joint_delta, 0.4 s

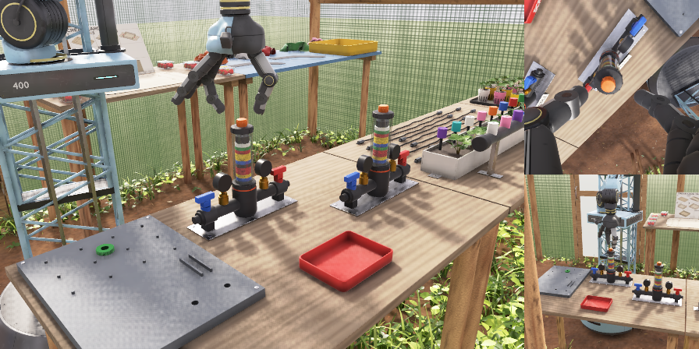R joints -59 33 -33 107 23 47 142, 582 352 243, 0 0 -100, -62 -79 0, 62, tips 0 -44 176, 30 125 157, 0 41 178, -30 124 157. Torso joints 520. Camera 1447 -19 459, -83 41 -37, 45 89 -2

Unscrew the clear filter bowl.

R516532519502522467483494t500504500i500500500m500496500r500500500
